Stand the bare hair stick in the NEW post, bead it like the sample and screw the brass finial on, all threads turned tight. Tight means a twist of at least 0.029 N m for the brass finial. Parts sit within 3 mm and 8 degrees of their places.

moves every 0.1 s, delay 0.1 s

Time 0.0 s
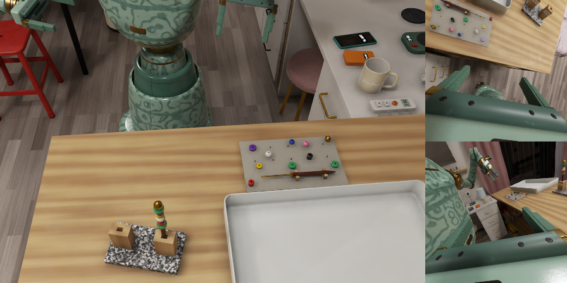C550 R392661501596507474473510404110e335691580 L516653461483590460402479494110e572646519

hold
B501502503
B505508512
L501500500 B510516524
B515525536
B519532547
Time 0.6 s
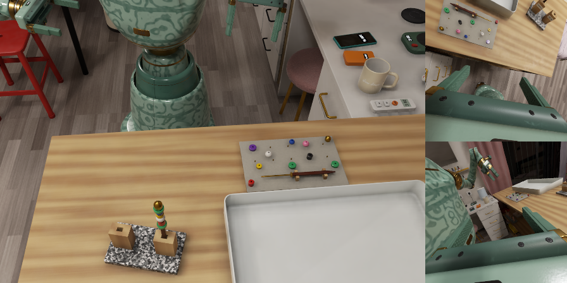C550 R399661495597507478478510403110e338691573 L524653461485590459403479490110e577646520

B522538556
B524543564
B526548569
B528550572
R501499501 B528550573
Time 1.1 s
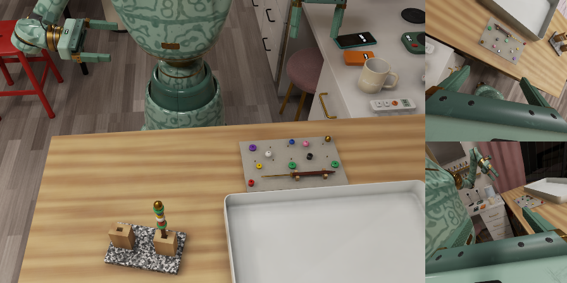C550 R437661467600507501500510401110e358691532 L567653463495590457408479468110e602646532

B528550573
B527548570
B525544565
B522539557
B519533549
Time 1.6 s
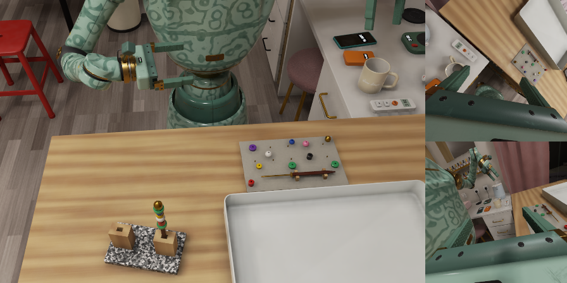C550 R486661448596507526526510404110e393691489 L613653476505590457419479446110e630646553

B515526538
B511518527
B506510515
hold
hold
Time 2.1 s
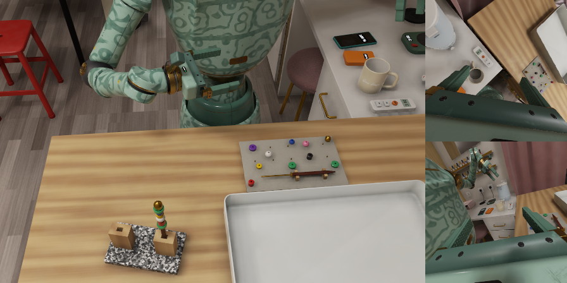C550 R508661444593507537536510407110e415691472 L631653485510590458425479437110e641646565

hold
hold
hold
hold
hold
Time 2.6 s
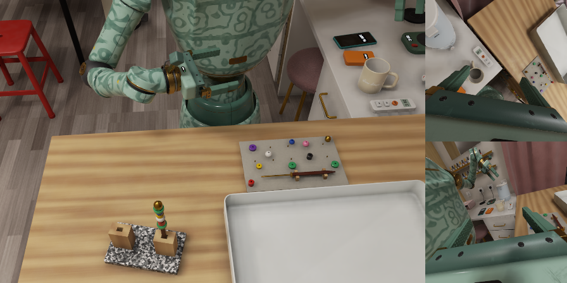C550 R507661444593507536536510407110e415691472 L630653485510590458425479437110e641646565

hold
R501498499501500499500
R503494498503501498500e501500499
R504490496505502496500e500500498
R506486494508503495500e501500498
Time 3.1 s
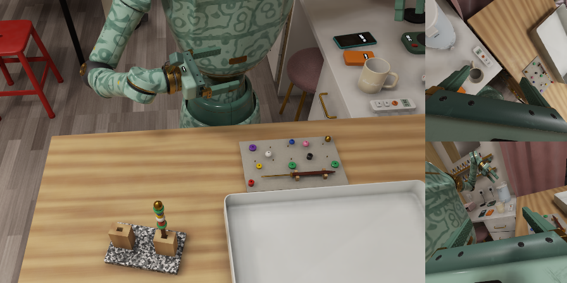C550 R508659443593504536535512407110e415691472 L630653485510590458425479437110e641646565

R507482492511504493500e502500498
R508478489513505492500e503500498
R508476486516505490500e503501497
R508473482520506489500e504501496
R507471478524506488500e504501496
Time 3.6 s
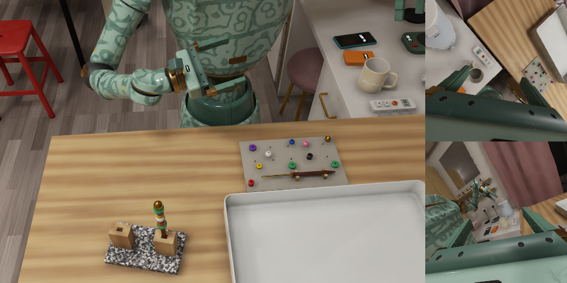C550 R512649437595483527531530410110e416691470 L630653485510590458425479437110e641646565

R506470474527506487500e505501495
R504471468530506487500e506501495
R502474463534505486500e506501494
R501479458538505485500e506501494
R500487453541505486500e507501494
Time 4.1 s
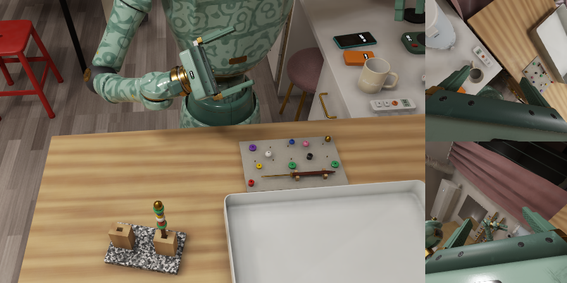C550 R514634420588453499535566434110e419691467 L630653485510590458425479437110e641646565

R500495449544504486500e508500494
R500506447546504486500e508500493
R501518448548504488500
R503531450550503489500
R505542455551504489500
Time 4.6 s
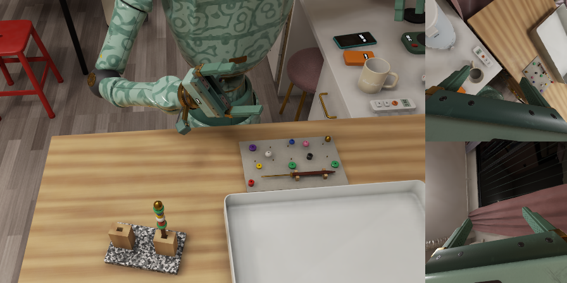C550 R514636393574453452552585498110e422691463 L630653485510590458425479437110e641646565

R507553463552504491500
R508561473551505494500e506497491
R508568483550506497500e506496490
R508570494548506499500e508496489
R510570503546506503500e511496487
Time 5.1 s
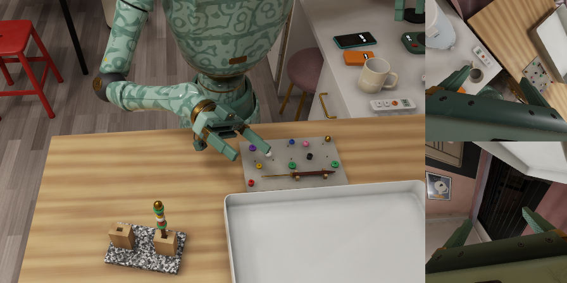C550 R518668377565505424566547559110e427690458 L630653485510590458425479437110e641646565

R512569511543505508500e516495485
R515562517538502512500e521494481
R520553520533498516500
R525540521528492519500
R530525521521486520500
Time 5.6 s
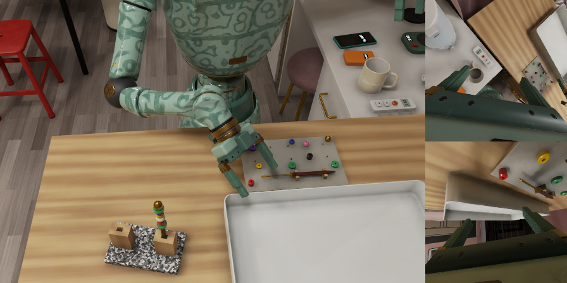C550 R527700384554564446564510576110e436688450 L630653485510590458425479437110e641646565

R532512521516481520500
R533501520512478519500
R530493518509477516500
R526489517507477514500
R521487516505479512500
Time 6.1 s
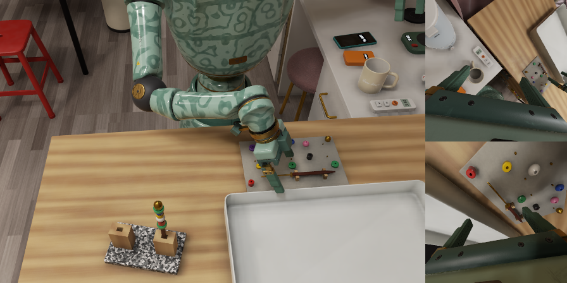C550 R544704394541590483529505596110e458676436 L630653485510590458425479437110e641646565

R517485514504481510500
R513485512503484508500
R509487509503487507500e519479493
R506490507502490506500e514482495
R504493505501493504500e510488497
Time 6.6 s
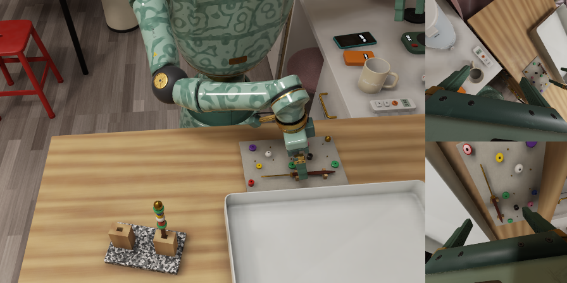C550 R552697400528596500498501600110e473664431 L630653485510590458425479437110e641646565

R502496503500496502500e505494499
hold
hold
R500499500
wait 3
R502506501500500500460
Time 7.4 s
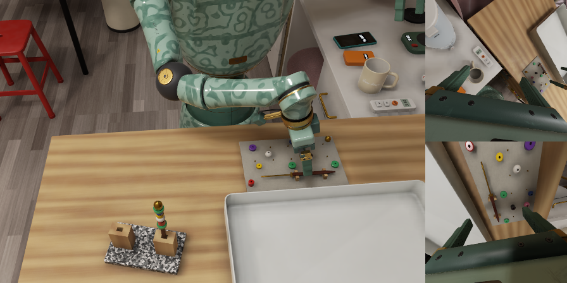C550 R553695401525597502493500600110e475660430 L630653485510590458425479437110e641646565

R504512502500500500460
R505515502500500500460
R505515501500500500460
R507518499500500499461
R508522497
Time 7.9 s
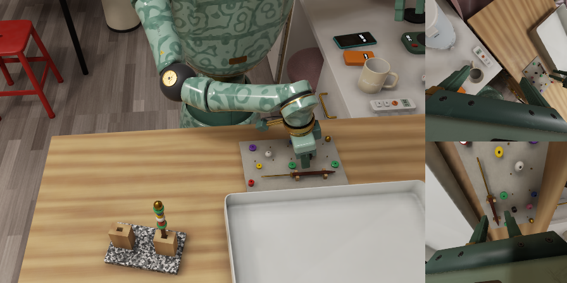C550 R555702402525597502493500600026e477663431 L630653485510590458425479437110e641646565

R506523496
R504522497
R502520498
R500518499
R500511500
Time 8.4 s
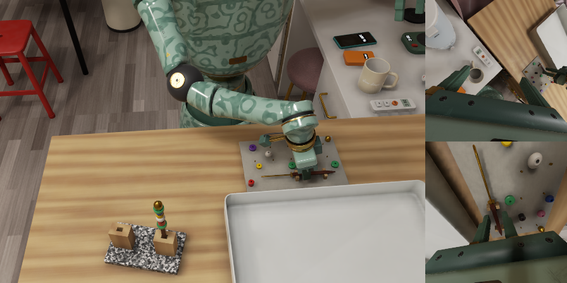C550 R558714400526597502493500600026e481666435 L630653485510590458425479437110e641646565

hold
hold
R499499501500500500474
hold
hold
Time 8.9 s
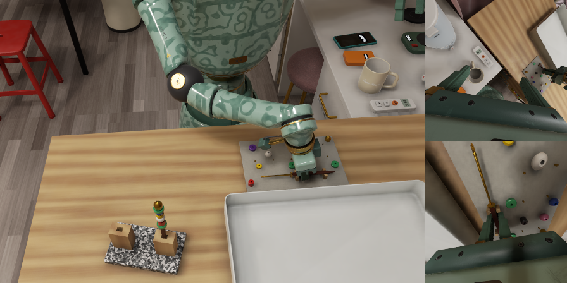C550 R558716400526597502493500600008e481667435 L630653485510590458425479437110e641646565

hold
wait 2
R500492500
R500483500499500501500
R499476499496497504500
R496474498493494508500
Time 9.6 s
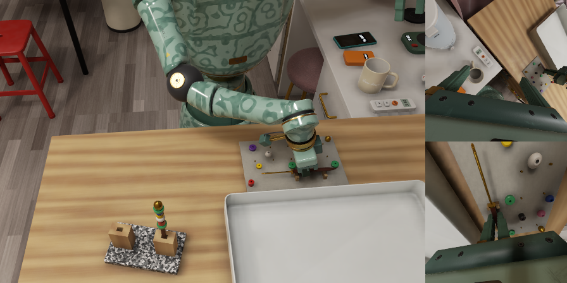C550 R558712400525597501493501600008e481666435 L630653485510590458425479437110e641646565

R490473496491492511500
R482473493490490512500
R474480489489490512500
R470488487490490512500
R467492487490490512500
